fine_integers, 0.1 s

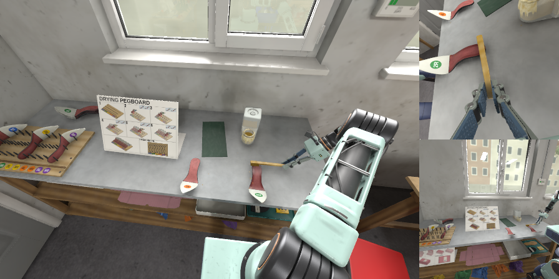R 503 -191 38, -14 65 -74, 98 -2 -21, 13. Base. Head 6 49. Camera -2 143 763, 66 7 -75, 10 -99 0
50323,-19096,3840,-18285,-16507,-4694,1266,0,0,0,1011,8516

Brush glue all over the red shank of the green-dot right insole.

50257,-21655,3862,-18344,-16547,-4654,910,0,11,0,982,8502
